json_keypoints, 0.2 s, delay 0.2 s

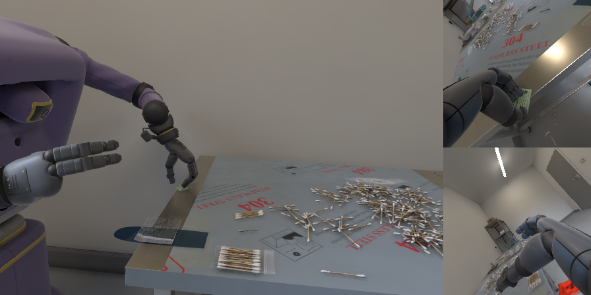R 517 -219 197, 62 79 1, 74 -59 31, 83, tips 17 -11 104, 26 92 107, 7 92 107. L 549 191 18, -14 0 -99, -99 1 14, 21, tips 17 -23 105, 26 -59 106, 7 -59 106. Camera 751 -665 332, -9 97 -24, 99 11 4
{"right": {"points": [442.3, -312.8, 195.5, 478.5, -188.3, 180.9, 554.7, -249.0, 213.0], "thumb": [16.7, -10.8, 104.2], "index": [26.3, 91.7, 106.6], "middle": [7.2, 91.7, 106.6]}, "left": {"points": [566.6, 191.3, 136.8, 529.2, 191.3, 21.0, 569.3, 190.9, 15.1], "thumb": [16.9, -23.4, 104.7], "index": [26.3, -59.5, 105.8], "middle": [7.2, -59.5, 105.8]}}

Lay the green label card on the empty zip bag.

{"right": {"points": [442.2, -312.7, 195.6, 478.4, -188.2, 181.0, 554.6, -248.8, 213.3]}, "left": {"points": [542.5, 191.8, 146.4, 523.2, 191.2, 26.1, 565.0, 190.7, 26.7], "thumb": [16.3, -21.1, 105.5], "index": [26.3, -59.2, 106.7], "middle": [7.2, -58.5, 106.2]}}
